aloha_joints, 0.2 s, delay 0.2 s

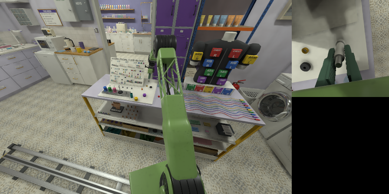R joints 11 50 72 9 55 -78, 1032 -153 906, 7 12 -99, 88 -47 0, 19. Torso joints 564. Base. Head -16 40. Camera 22 172 1495, 74 -21 -64, -27 -96 0
[0.189, 0.874, 1.259, 0.161, 0.968, -1.355, 0.19, 0.564, 0.000, 0.000, 0.000, -0.273, 0.697]

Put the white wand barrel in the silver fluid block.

[0.189, 0.869, 1.256, 0.160, 0.976, -1.353, 0.13, 0.564, 0.000, 0.000, 0.000, -0.274, 0.697]
